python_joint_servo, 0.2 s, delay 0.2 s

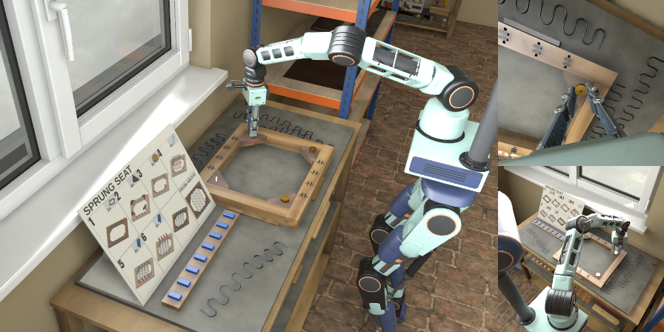R joints -28 67 -48 72 50 62 119, 643 30 84, 0 -1 -100, 60 -80 0, 24. Torso joints 411. Base. Camera 126 1468 1070, 27 -75 -60, -93 -38 5
arm.servo_j([-0.496, 1.165, -0.834, 1.254, 0.868, 1.087, 2.074])
arm.gripper.move(0.024)
torso.move(0.411)
base.move(0.000, 0.000, 0.000)

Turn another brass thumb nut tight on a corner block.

arm.servo_j([-0.465, 1.132, -0.755, 1.255, 0.788, 1.050, 1.693])
arm.gripper.move(0.036)
